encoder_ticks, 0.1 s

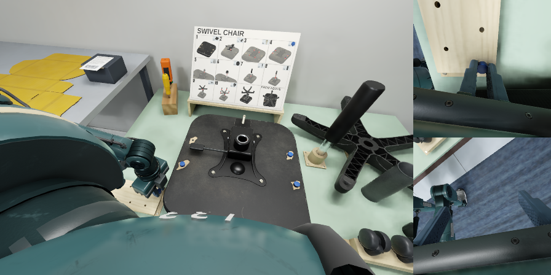R joints 86 105 -81 130 -86 94 -154, 267 -422 251, -1 0 -100, 0 -100 0, 110. L joints 28 82 -75 132 50 -63 -25, 231 318 27, 0 0 -100, 99 11 0, 16. Torso joints 259. Base. Head 32 48. Camera 96 41 586, 57 35 -74, 52 -85 0
3025,3239,1124,3529,1071,3112,293,110,2366,2986,1195,3554,2615,1335,1769,16,259,0,0,2048,2408,2593

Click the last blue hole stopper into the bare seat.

3024,3239,1124,3529,1071,3112,293,110,2377,3001,1206,3573,2635,1323,1762,0,260,0,0,2048,2408,2593
